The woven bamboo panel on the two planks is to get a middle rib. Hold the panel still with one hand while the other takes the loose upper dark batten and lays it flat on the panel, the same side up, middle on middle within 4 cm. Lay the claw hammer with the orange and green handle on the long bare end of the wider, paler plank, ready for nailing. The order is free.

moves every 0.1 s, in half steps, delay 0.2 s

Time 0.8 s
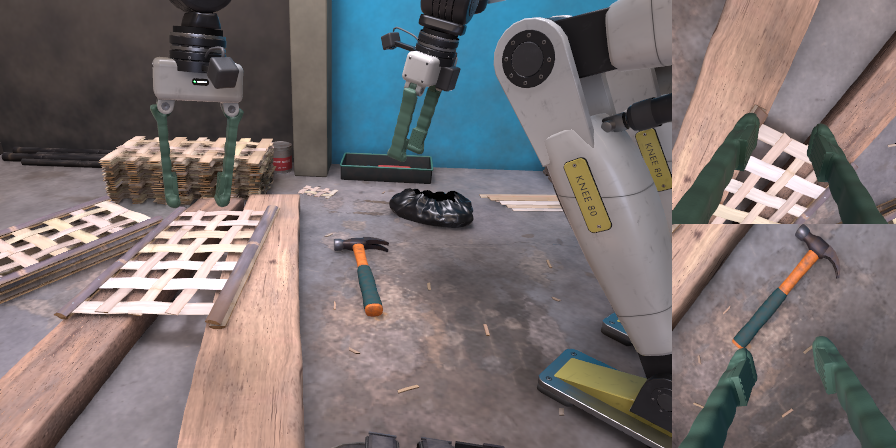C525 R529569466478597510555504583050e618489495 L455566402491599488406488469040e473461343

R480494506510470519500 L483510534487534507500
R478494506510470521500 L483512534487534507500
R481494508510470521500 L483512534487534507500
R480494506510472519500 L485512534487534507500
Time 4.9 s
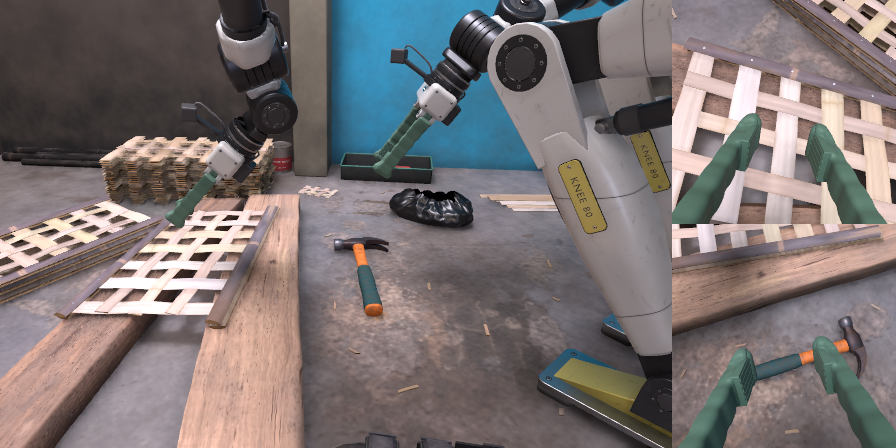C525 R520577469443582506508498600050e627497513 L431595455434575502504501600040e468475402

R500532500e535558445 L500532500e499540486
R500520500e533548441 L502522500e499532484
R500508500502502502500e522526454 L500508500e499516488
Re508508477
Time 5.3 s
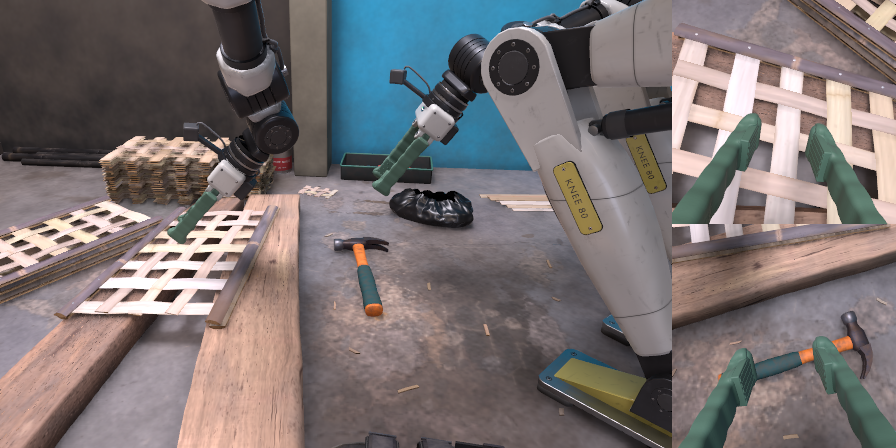C525 R520585469443582506508498600050e635510502 L430603455434575502504501600040e468485399

hold
hold
hold
L503522506
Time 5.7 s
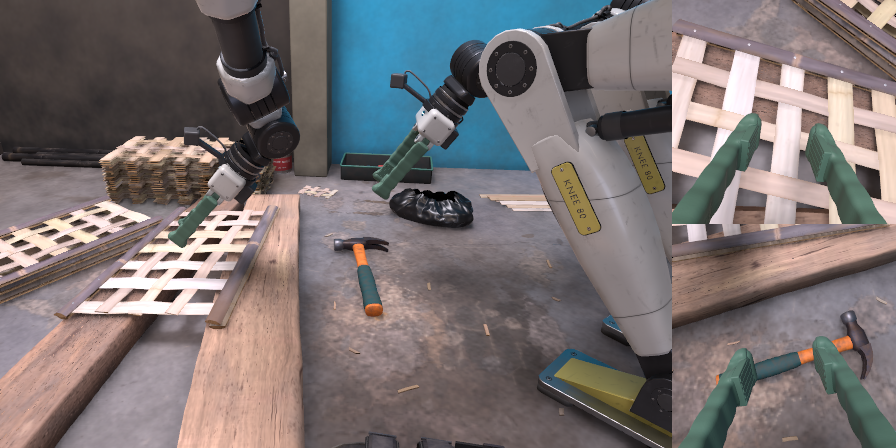C525 R520586469442581507508497600050e638513496 L430604455433575502504500600040e467487397

L505542510
L507548511500500502500
L505542510
L505536508
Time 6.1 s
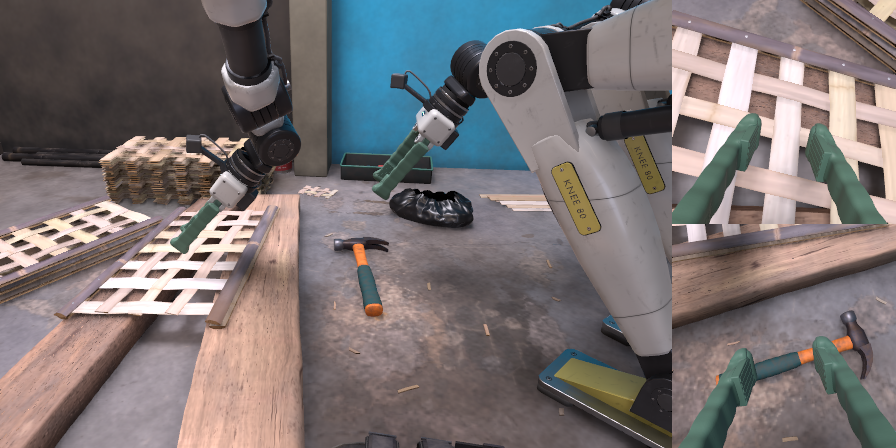C525 R520586469442581507509497600050e638513496 L431608456433575502504500600040e471489401

L502532504
L502530502
L502526502
L500520502
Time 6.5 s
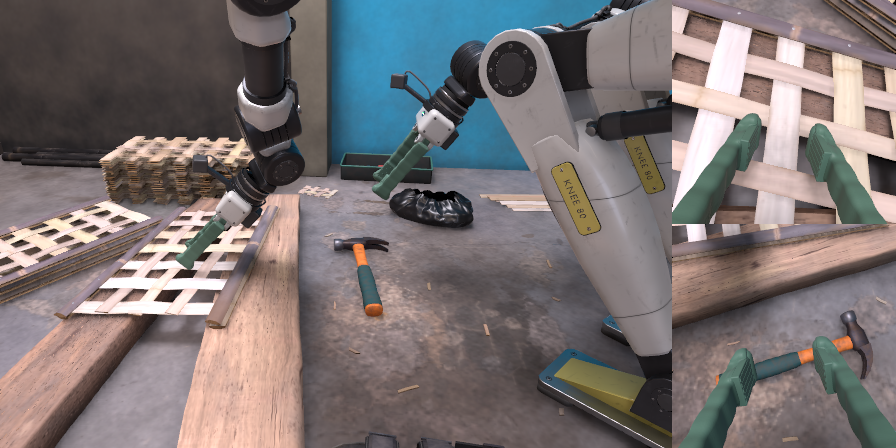C525 R520586469442581507509497600050e638513496 L432617458433574502504500600040e479494407

L500514500
L500508500
L502506498
hold
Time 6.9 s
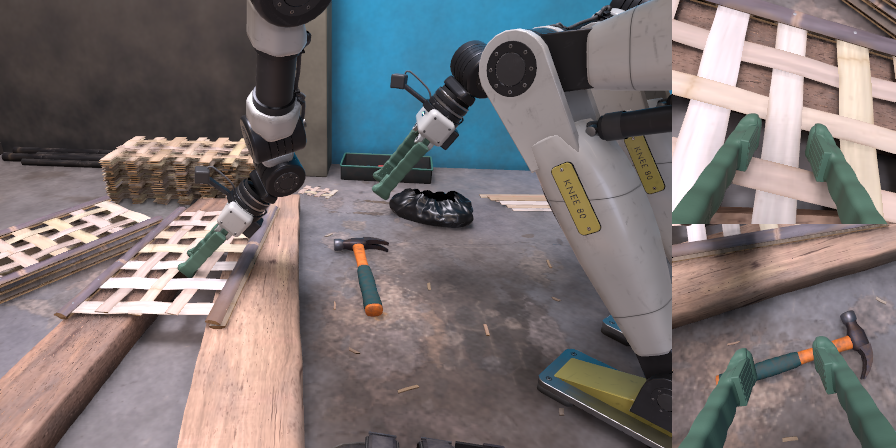C525 R520586469442581507509497600050e638513496 L432621458433574503504500600040e485497411

L502506498
L502506498500500498490
L502506498500500498490
L502506498500500500490
L502504500500500500490
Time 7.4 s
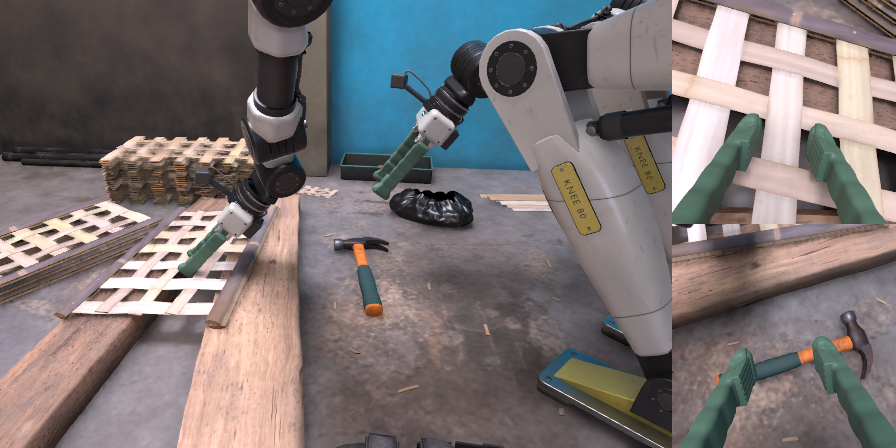C525 R520586469442581507509497600050e638513496 L432621458433574503504500600039e485497411

L502504500500500498490
L502504500500500498490
hold
hold
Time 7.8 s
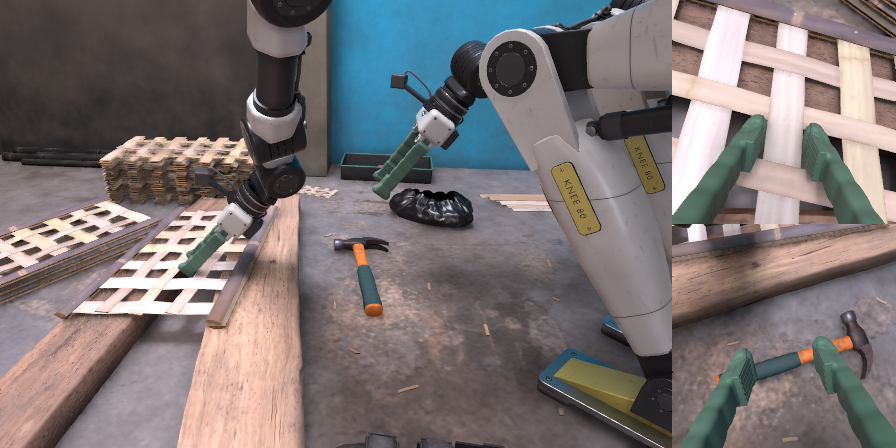C525 R520586469442581507509497600050e638513496 L432621458433574503505500600031e484497411

L502486500
L502468500
L496454502
L498452502
L498468500
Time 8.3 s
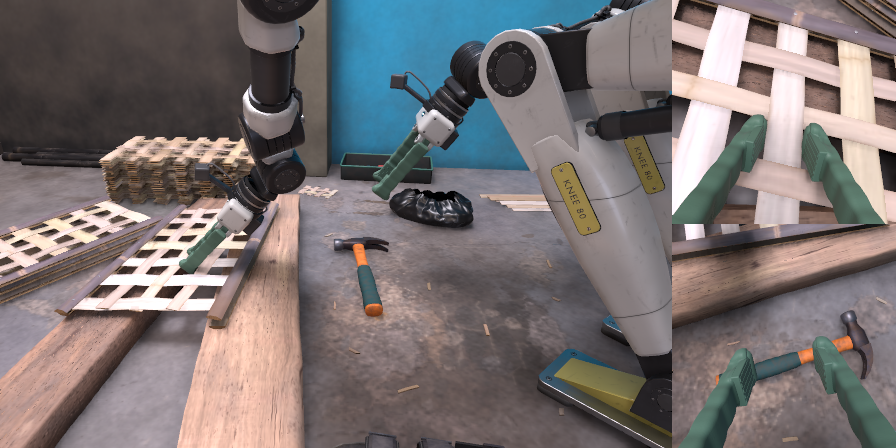C525 R520586469442581507509497600050e638513496 L432618458433574503505500600031e480495408

hold
hold
hold
L502494500502508502500
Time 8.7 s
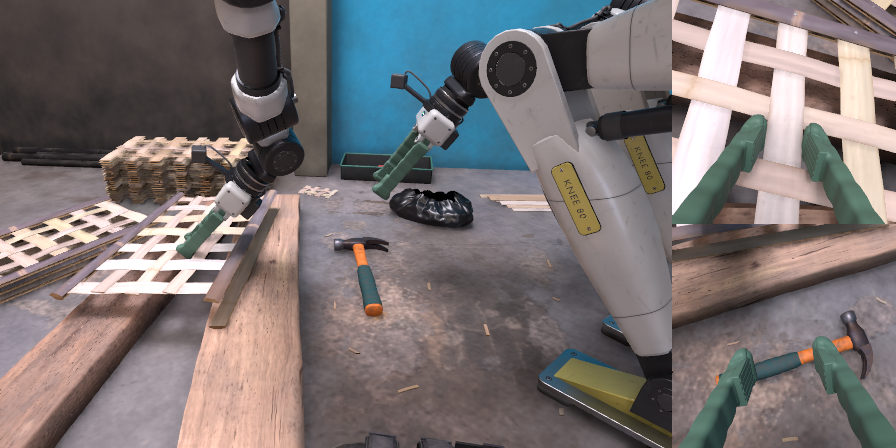C525 R520586469442581507509497600050e638513496 L432612458433574503504500600031e474491404

L502490498502518502500
L499490494502526500500
L501492494500530500500
L503494492500534500500
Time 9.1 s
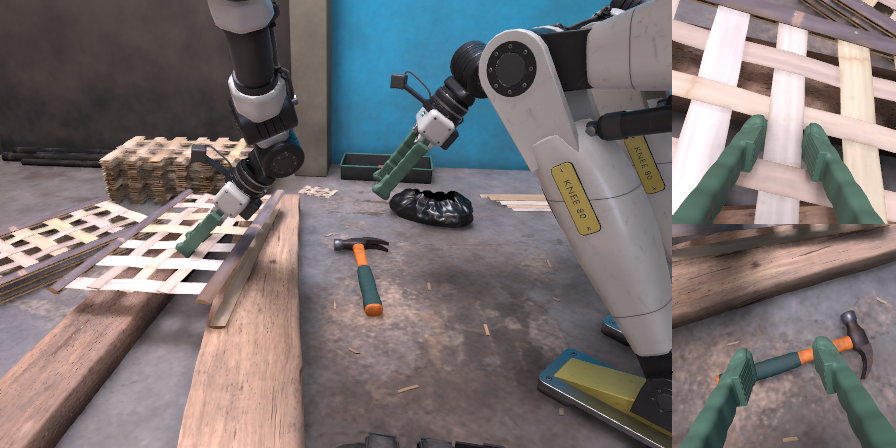C525 R520586469442581507509497600050e638513496 L432611458433574510514499599031e472490402

L503496490502536500500
L503496490502536500500
L503498492502536500500
L503500492502536500500e487490473
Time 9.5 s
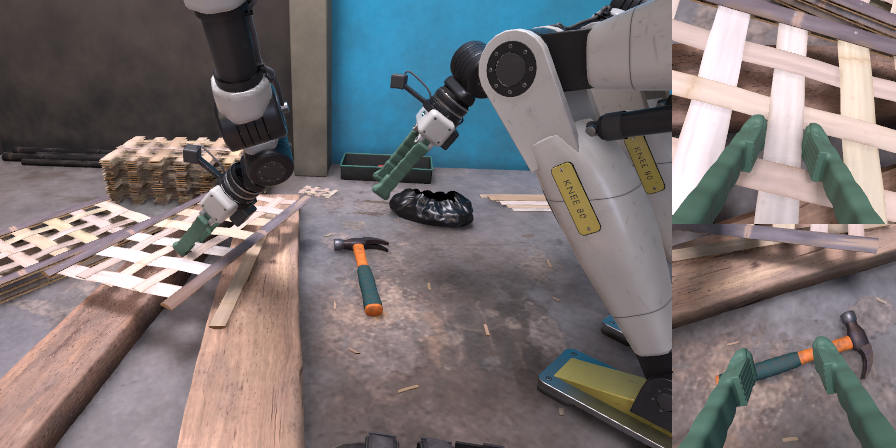C525 R520586469442581507509497600050e638513496 L433610455438574527540499592031e464483397

L503500490502536500500e492496459
L503500490502536502500e498502452
L503498492502538502500e500504454
L505498489502538500500e500502456
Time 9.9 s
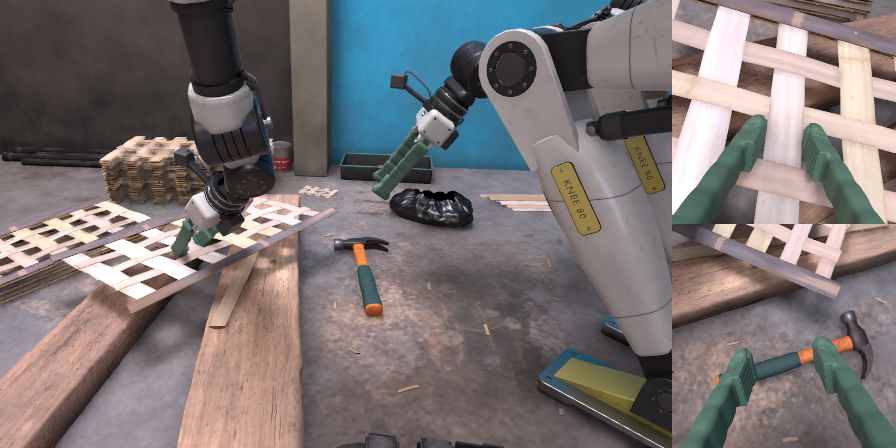C525 R520586469442581507509497600050e638513496 L434610454449574544564498577031e461480392

L505498491502536500500e500502460
L503500492502536500500e500500474
L503500490502536500500e500500480
L505500489502536500500e502502482
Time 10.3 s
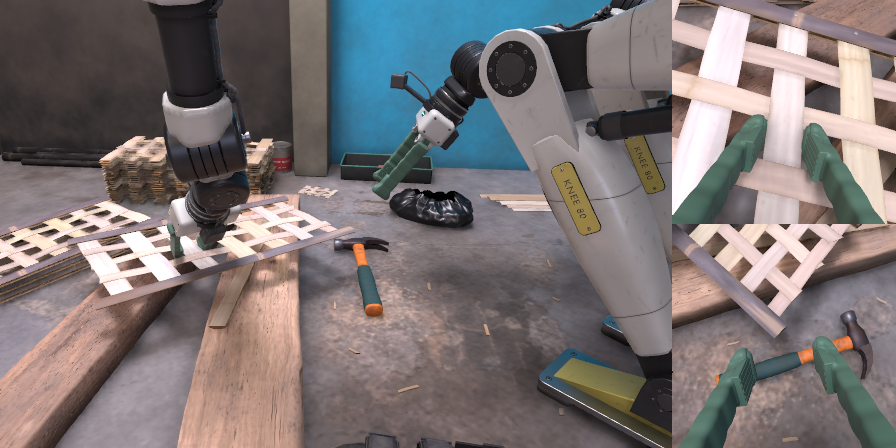C525 R520586469442581507509497600050e638513496 L435610452463573557583498556031e461480383

L505504489502534500500e505506489
L503504490502532500500e507508493
L505506489502530500500e511510493
L503506492500526500500e510514499
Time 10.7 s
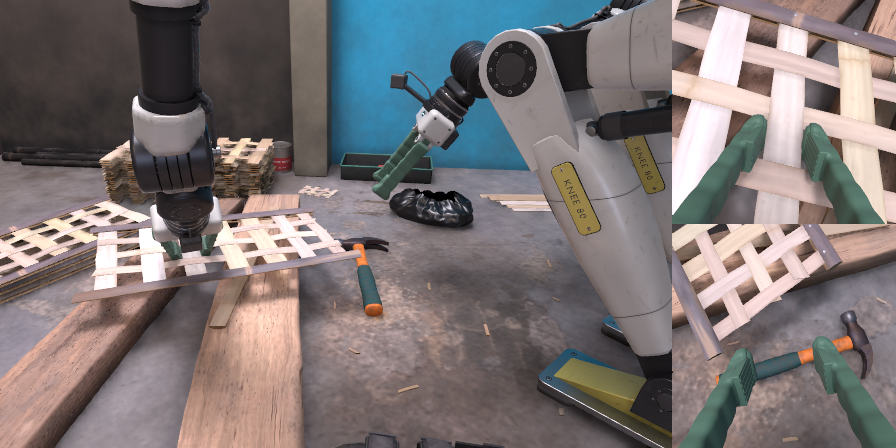C525 R520586469442581507509497600050e638513496 L436610450481573566595497530031e461481379

L503510494500522500500
L503518494502520500500
R500504502 L503526494502516500500
R503524506 L500530498500508502500
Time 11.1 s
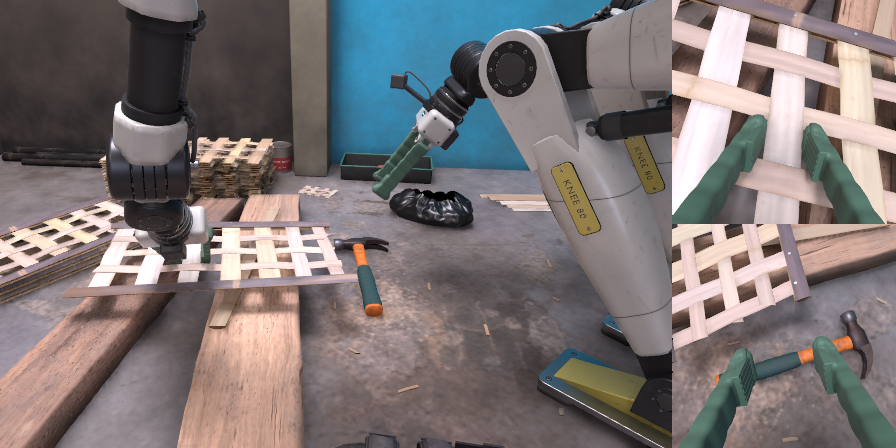C525 R520586469442581507509497600050e638513496 L436612448495573569599497511031e464484380

R505544510 L498532502
R507548511 L497528506e575558533
R505538510 L500524500e570550536
R503522506 L501514494e540528522
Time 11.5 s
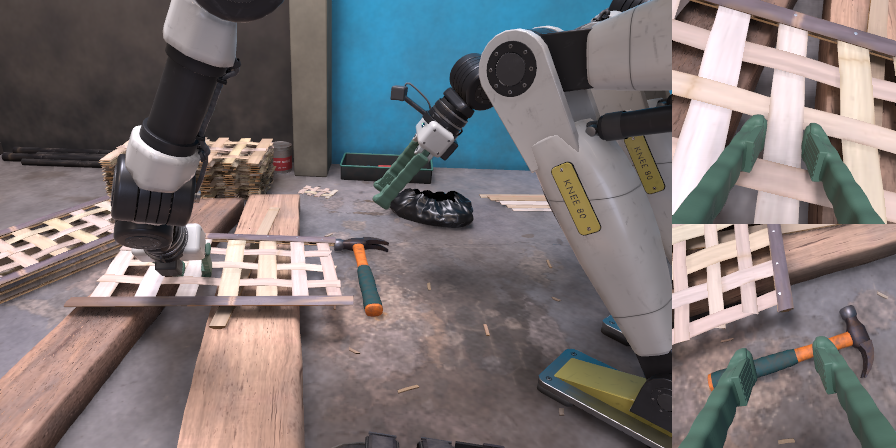C525 R520592471442581507509497600050e638514495 L437619448499572569600498504031e476495384

hold
hold
hold
L500504498498502500510
hold
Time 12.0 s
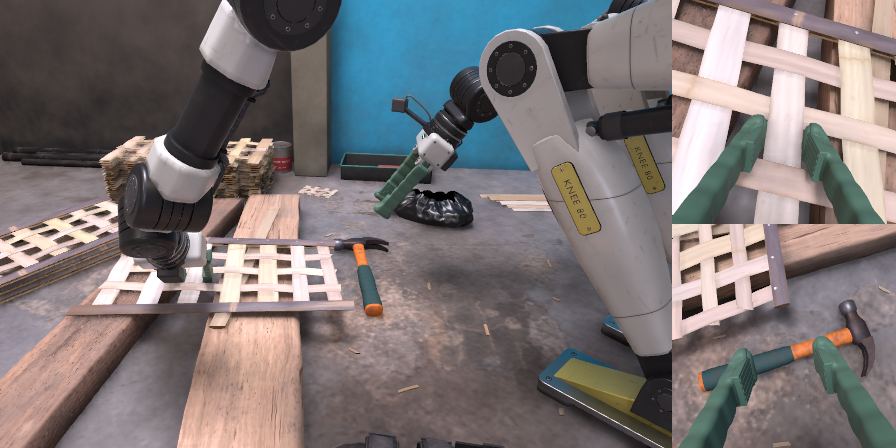C525 R521596472442581507509497600050e638514495 L437621447499572569600497505031e485502389

hold
hold
hold
hold
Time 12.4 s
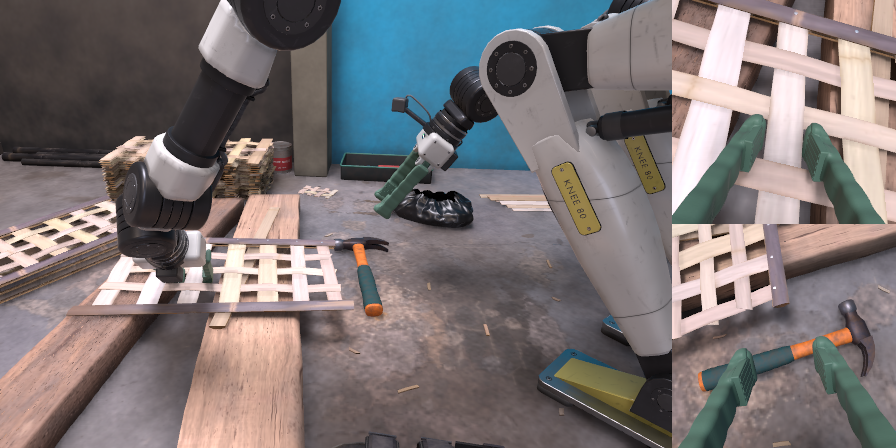C525 R521596472442581507509497600050e638514495 L437621447499572569600497504036e485501389

L500502504
L497494510500500502500e479488490
L499486508e458474478
L502480498e450464477
L503478494502500498500e450460480
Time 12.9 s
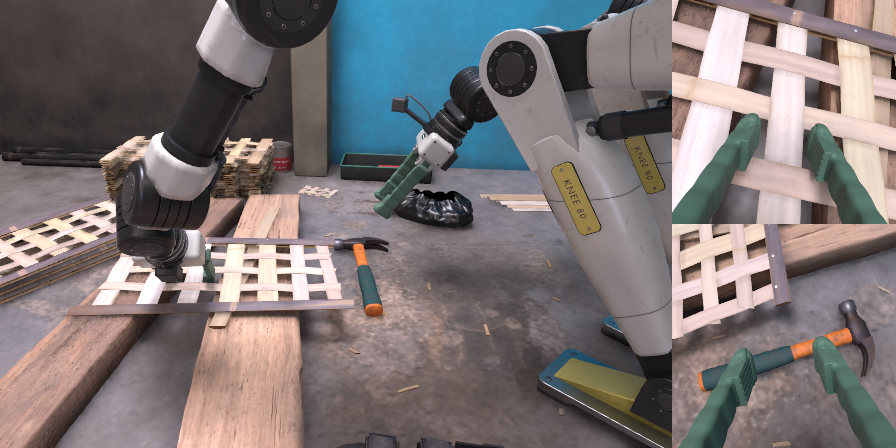C525 R521596472442581507509497600050e638514495 L436620448499573569600498504041e483500388

L504478496502498498500e451456486
L503478494498492496500
L503474490496486496500
L503476490496484496500
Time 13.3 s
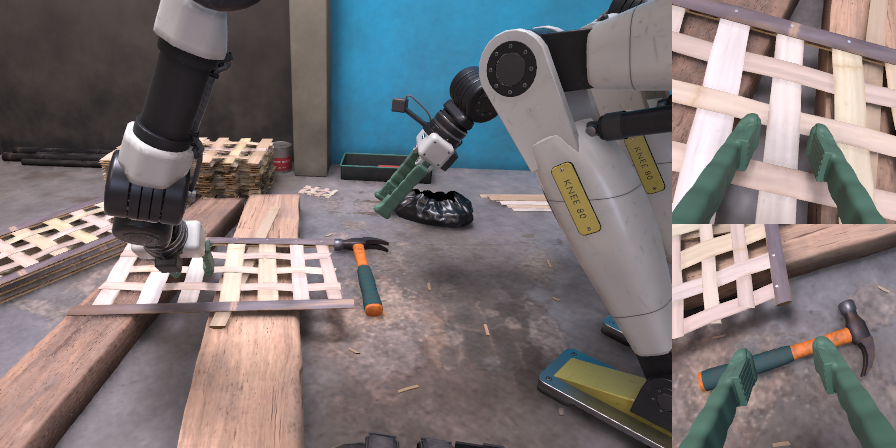C525 R521596472442581507509497600050e638514495 L437616448498572569600498505041e472492384

Re488494523 L503486494498490496500
Re480488540
Re476486544
Re476486540
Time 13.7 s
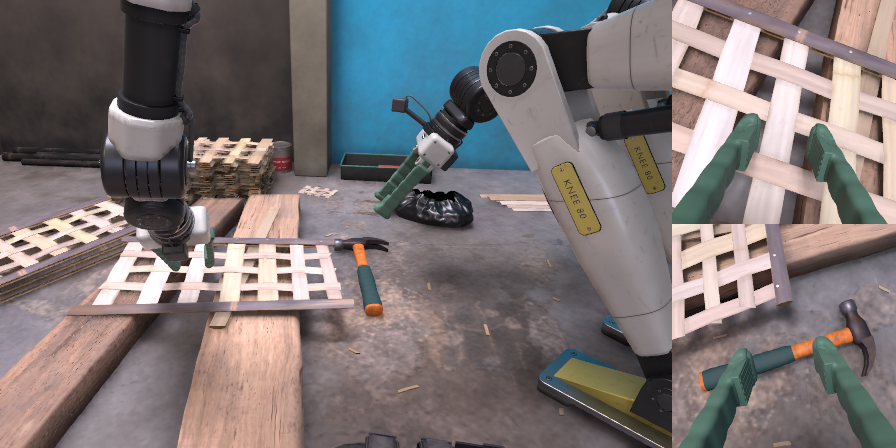C525 R521596472442581507509497600050e637513497 L437612446493574567599496515041e462482381

R500500500e473484539 L500500500
Re473482537
R496504500e471484529 L500500498500496498500
R480524504e464492505 L503500490498482496500
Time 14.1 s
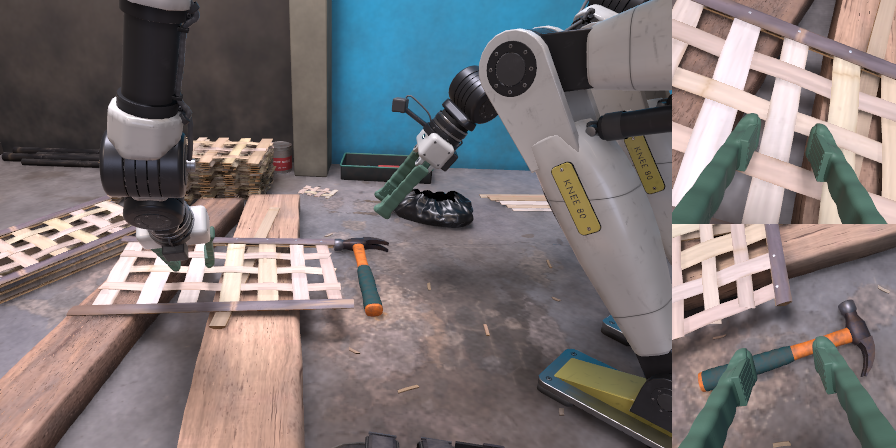C525 R521596472442581508509497600050e631510506 L437612446493574567599495515041e462482381

R462542503 L505498484493470495500e483478473
R448552507498498500500 L507496483491466493500
R446556505 L506498481491466493500
R450554507 L508500481493466493500
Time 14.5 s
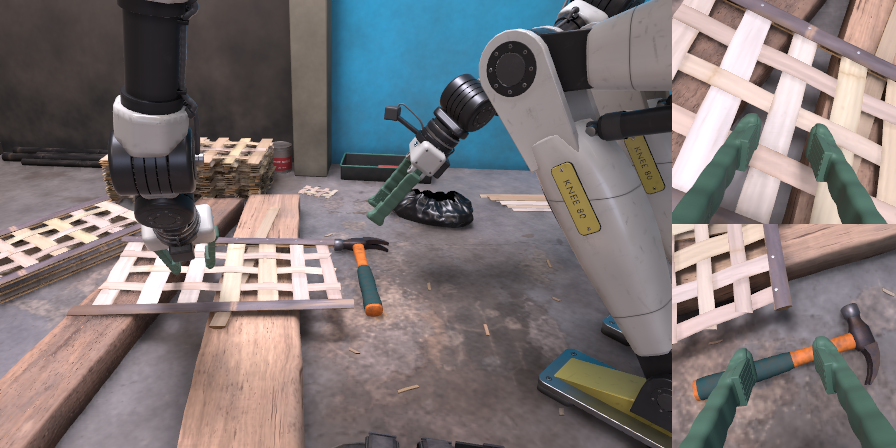C525 R517601472442581508509497600050e623508507 L438612444487576564596493527041e460479378

R454546504498500500500 L508500481493466493500
R462538503 L506500479491466491500
R472532503 L508500479491466491500
R478524502 L506500479493466493500
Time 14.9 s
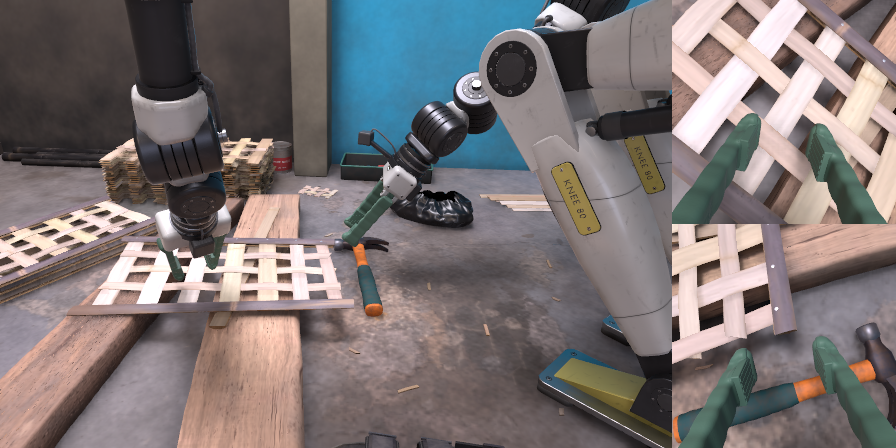C525 R505613474442581506508498600050e610506495 L439611439476580555585491552041e458476374

R484516501 L508500479491466493500
R492508501 L508500481491464493500
L508500481491464493500
L508502479491466493500
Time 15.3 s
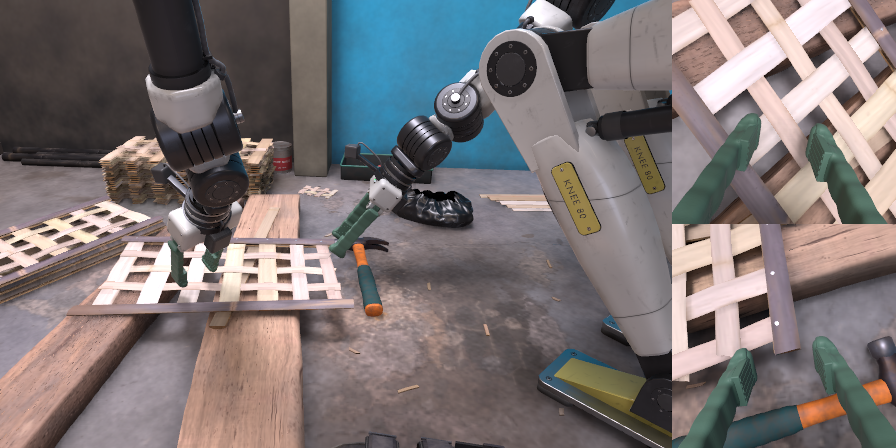C525 R500618474442581506508499600050e600503485 L441611435469585542568489572041e457474372

L508500479491466493500
L508500479491466493500e498498504
L508500479493466493500e499500506
L508500481493464491500
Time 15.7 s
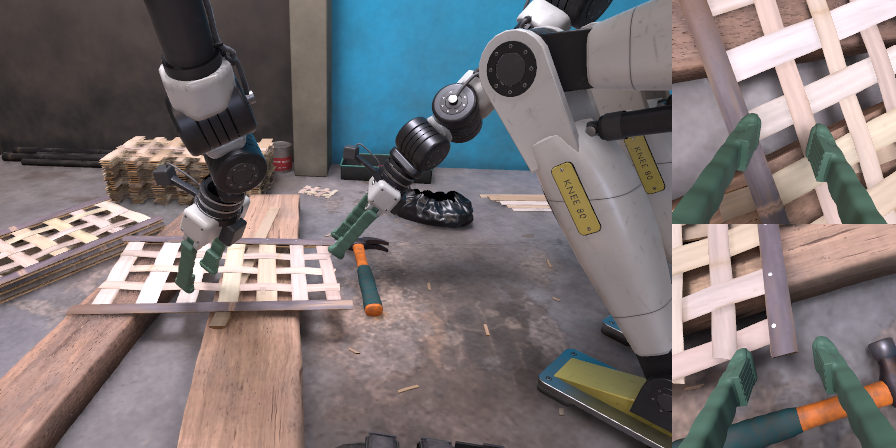C525 R500619474442581506508498600050e599503484 L443611431464589528546491588041e457475371

L508500479491466491500
L508500481491468493500
L508500483491470493500
L507500485493474495500
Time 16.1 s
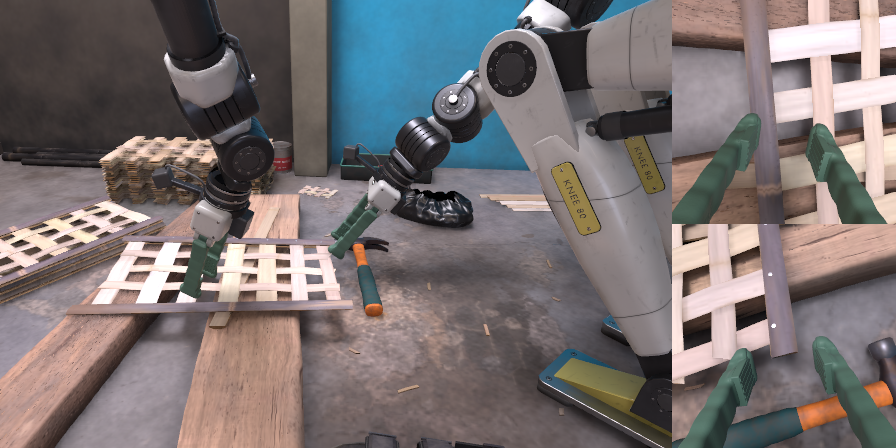C525 R500619474442581506508498600050e599503484 L445611426464592514521494598041e457475372

L505500489495480494500
L503500494496488496500
hold
hold
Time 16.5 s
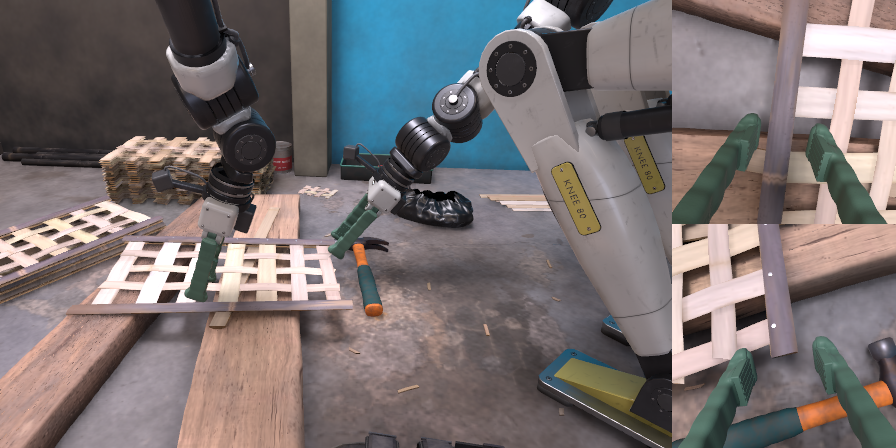C525 R500619474442581506508498600050e599503484 L446611423467594503502497600041e459477372

hold
R500500500500500502460 L500500500
R500500500500500502460
R502500500500500500460
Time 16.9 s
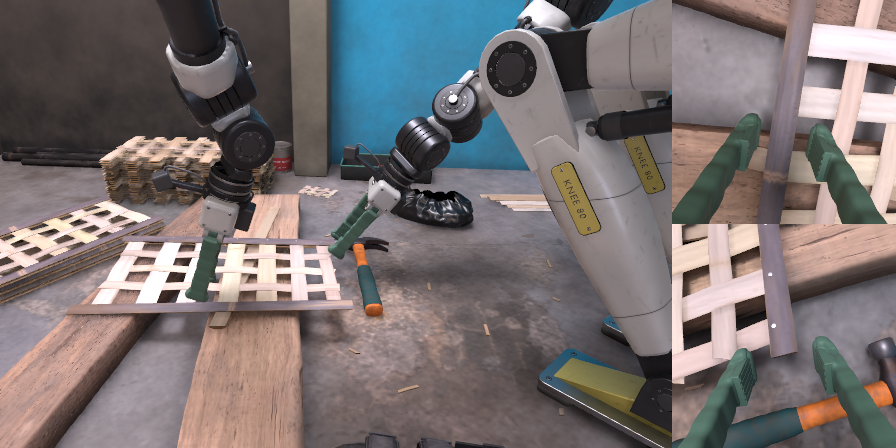C525 R500619474442581506508498600050e599503484 L446611423467594501500499600041e459477373

R500500500500500500460
R500500500500500500461
hold
hold
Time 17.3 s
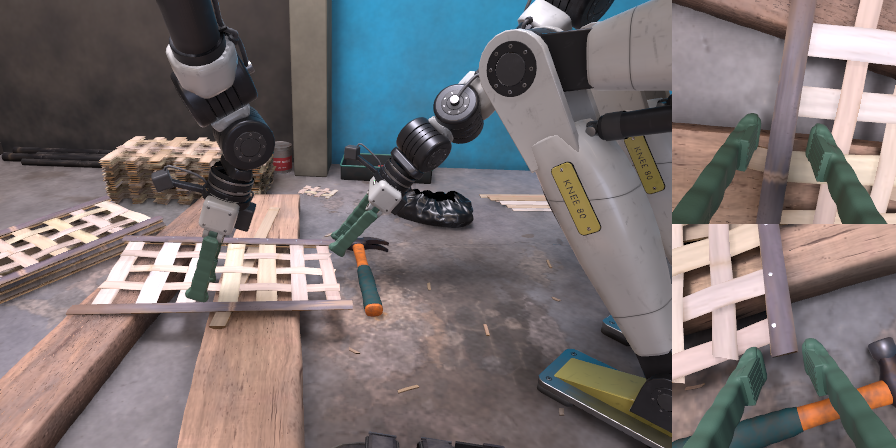C525 R500619474441581506508498600025e600503484 L446611422467594501500499600041e459477373

hold
hold
hold
L498512502502502500497
L498526502
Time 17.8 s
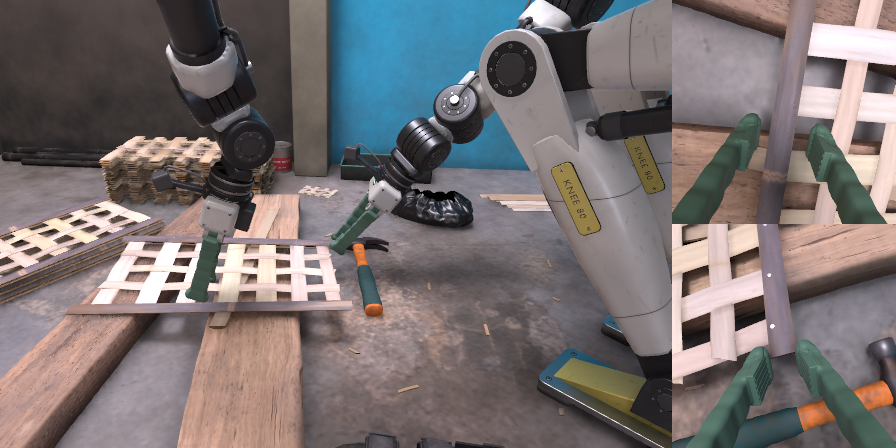C525 R500619474441581506508498600021e600503484 L446611422467594501500499600041e459477373

L500528502502502498500
L500524502
L498520500
L500518500
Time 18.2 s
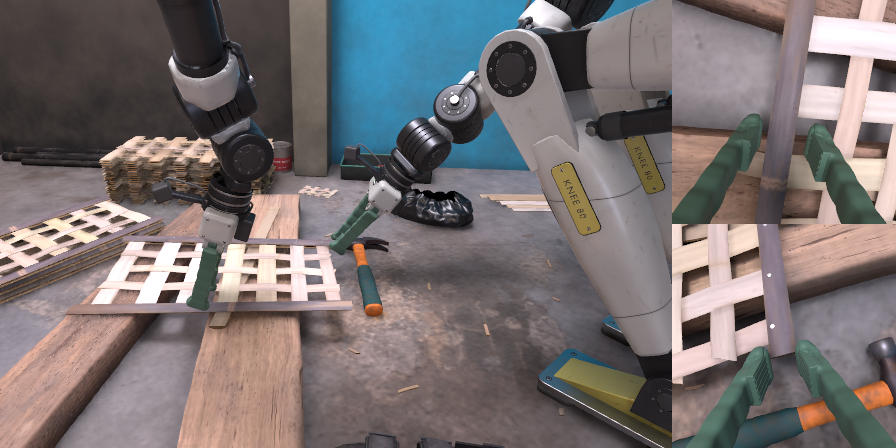C525 R500619474441581506508498600021e600503484 L446616423468595503501498600038e460479374

L500516502
L500514502
hold
hold
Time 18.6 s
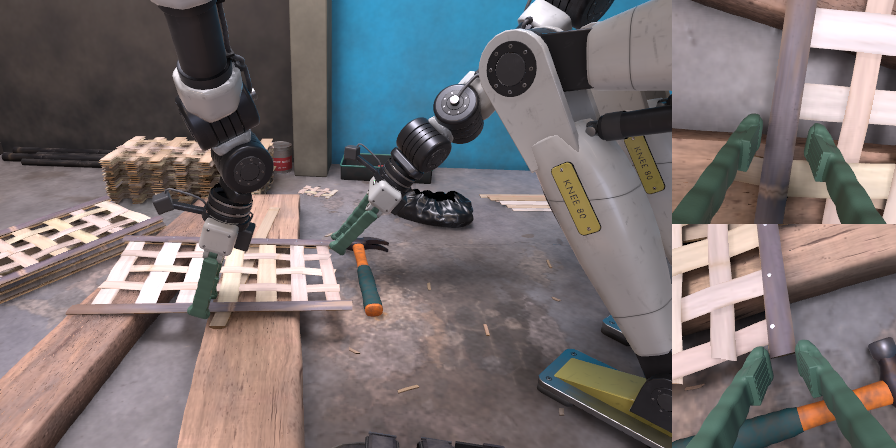C525 R500619474441581506508498600021e600503484 L446620423468595503501497600038e462482376

hold
L500500500500500500462
hold
hold
hold
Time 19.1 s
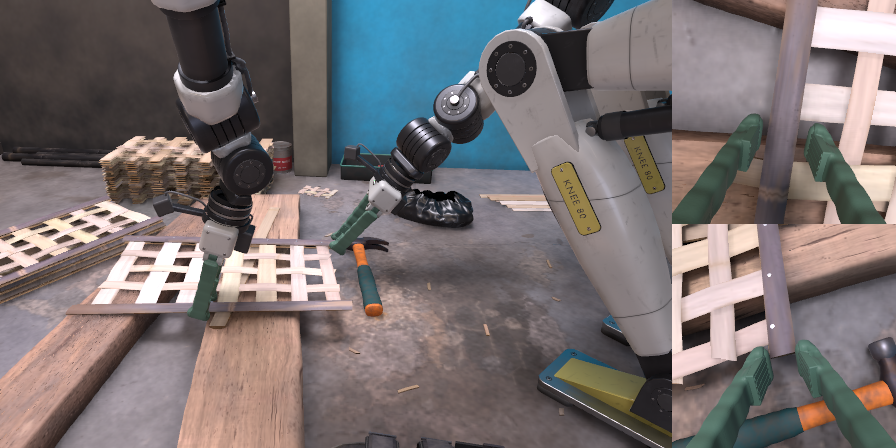C525 R500619474441581506508498600021e600503484 L446620423468595503501497600034e463482377

hold
hold
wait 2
L500478500
L501458506
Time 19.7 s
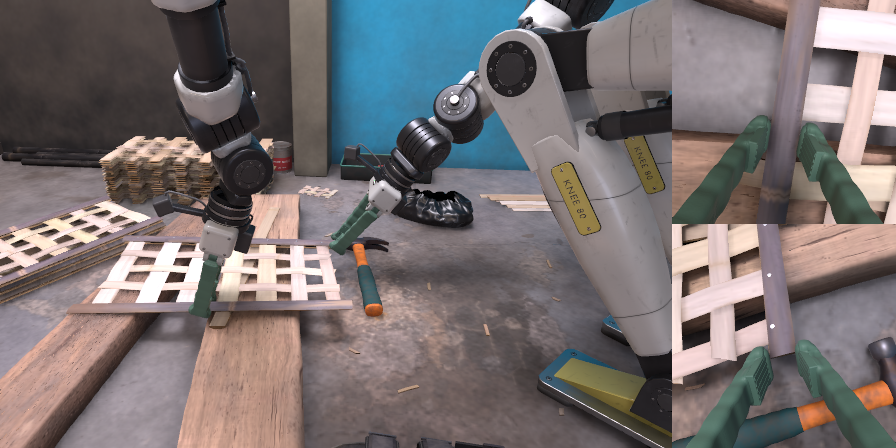C525 R500619474441581506508498600021e600503484 L446620423468595503501497600025e463482377

L497454528
L495462555500502500500e486486527
L492478571500504500500
R500500500 L493492573
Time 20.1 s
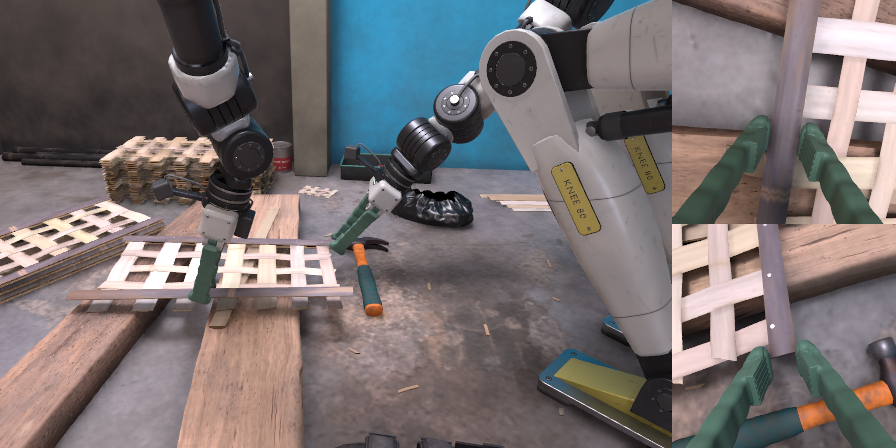C525 R500619474441581506508499600021e600503484 L446613426468595503501497600025e460479375

L494500571498502500500
L494500567
L496500561500502500500
L497504555
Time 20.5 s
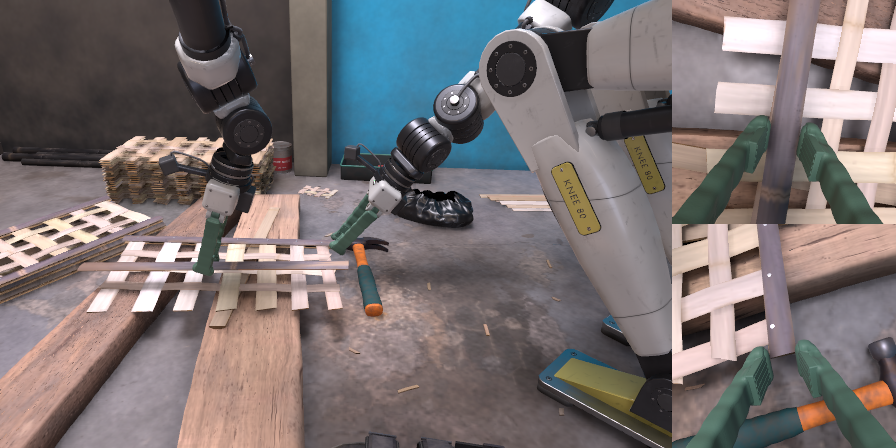C525 R500619474441581506508498600021e600503484 L444611441468595504503497600025e460480386

L498514542500502500500
L499524528
L497530516
L499528506502502502500
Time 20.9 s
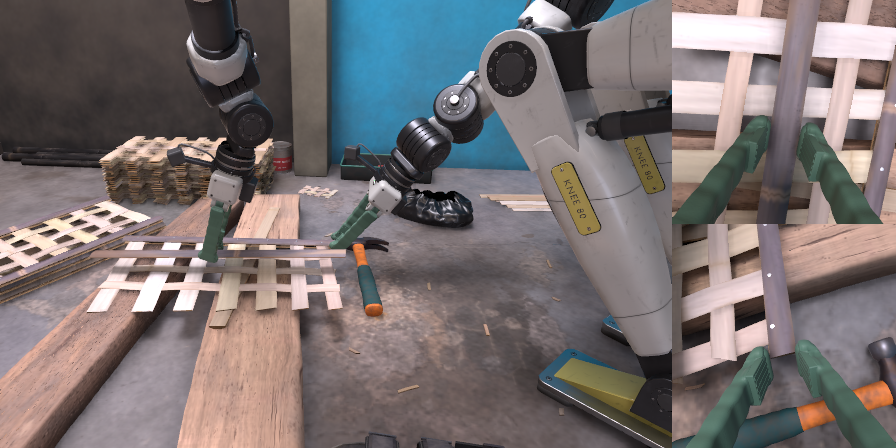C525 R500619474441581506508499600021e600503484 L443612453468595504504498600025e464483396

L500522500
L500518500
hold
L500508500
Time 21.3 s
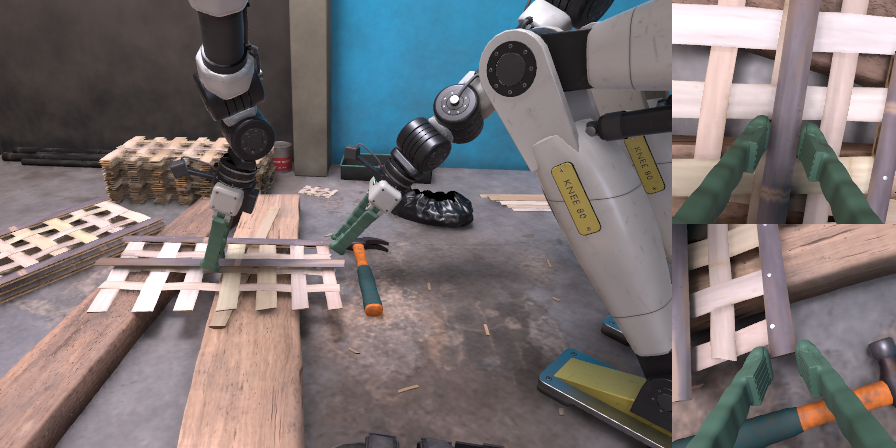C525 R500619474441581506508498600021e600503484 L443618455468595504505497600025e468486400

hold
hold
L500508500502500500515
hold
hold
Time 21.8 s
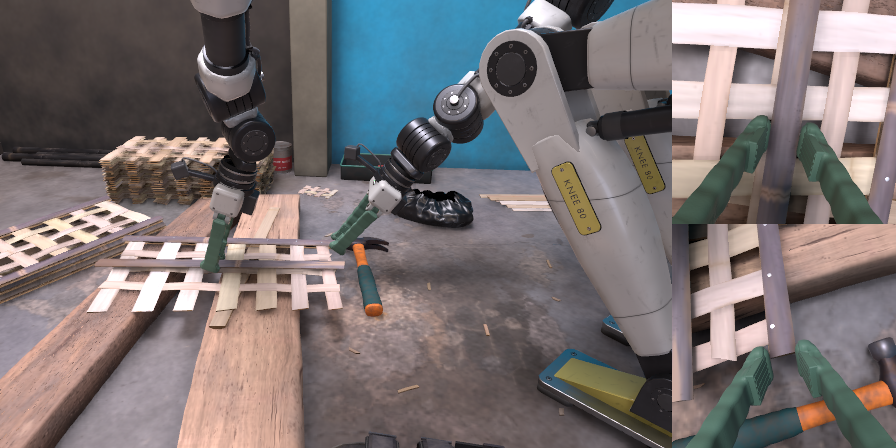C525 R500619474441581506508499600021e600503484 L443618455468595504506498600025e468487401

hold
hold
hold
L502494500
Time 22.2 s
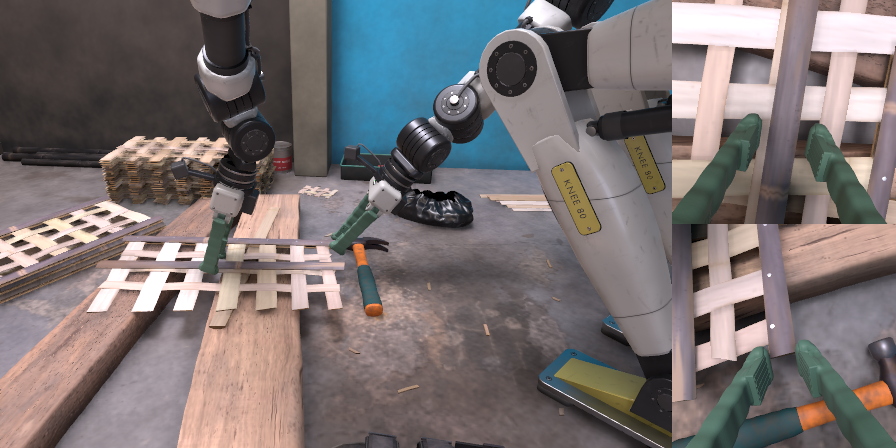C525 R500619474441581506508498600021e600503484 L443618455468595505505497600039e468486401

L502468500
L496458498502510502500
L494468497505522506500
L493484495507530507500
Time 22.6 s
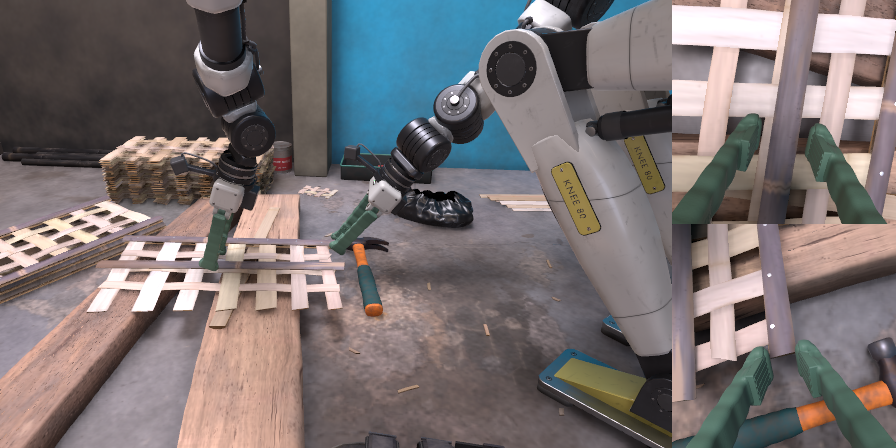C525 R500619474441581506508498600021e600503484 L443614455468594506506496600040e466485398

L493490495507534507500
L493494495509536507500e478474474
L493498495509538507500
L493500493509538509500
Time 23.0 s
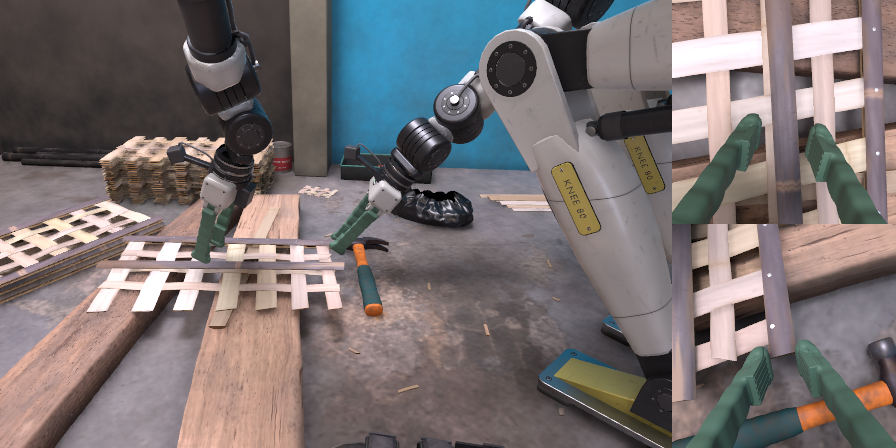C525 R500619474441581506508498600021e600503484 L442611454465592517529493595040e461480391

L493498495511536509500
L493498495511536507500
L493500495509536507500
L493500495509536509500
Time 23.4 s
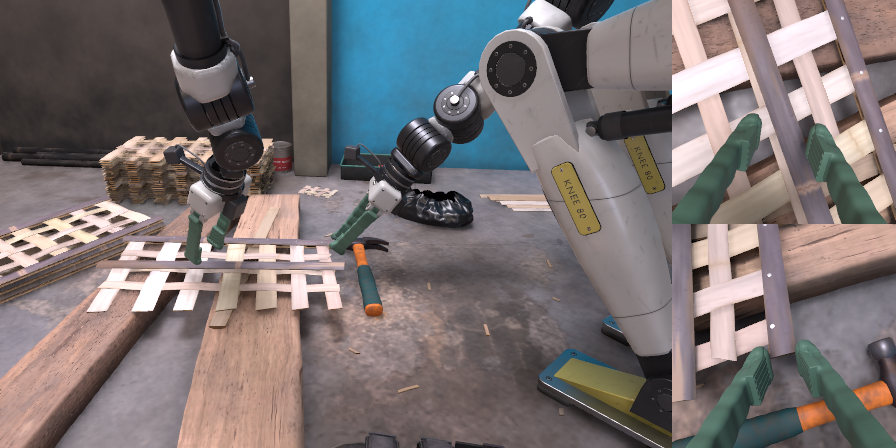C525 R500619474441581506508498600021e600503484 L440610452467588533555490583040e458476386

L495500494509536509500
L495500494509536507500
L495500492511536507500
L495500492511536509500
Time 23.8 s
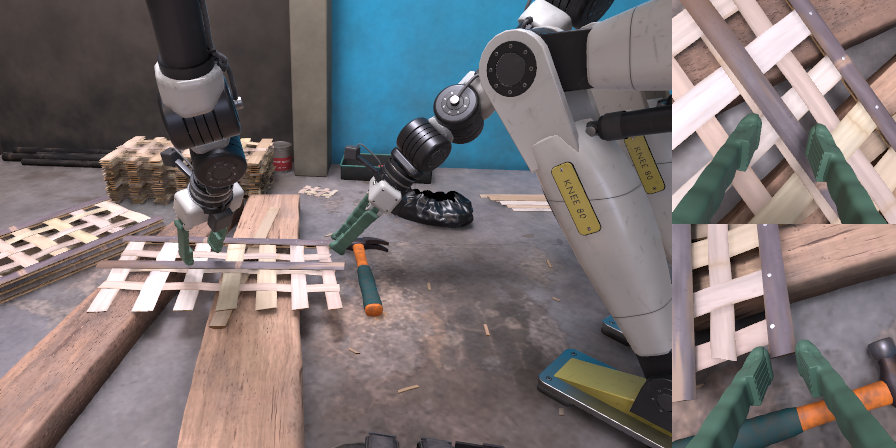C525 R500619474441581506508498600021e600503484 L439610451472584547576490564040e457476383

L495500494509536509500
L495500494509536507500
L495500492509536507500e513516489
L495500494509534509500
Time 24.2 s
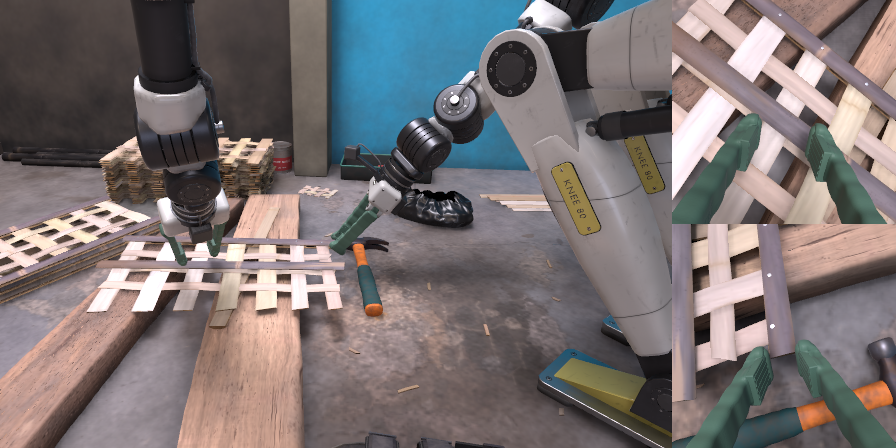C525 R500619474441581506508498600021e600503484 L438610450482579559591491540040e458477381

L495500494509532507500
L497500494507530505500
L497500494507526505500e516520495
L500500496505518506500
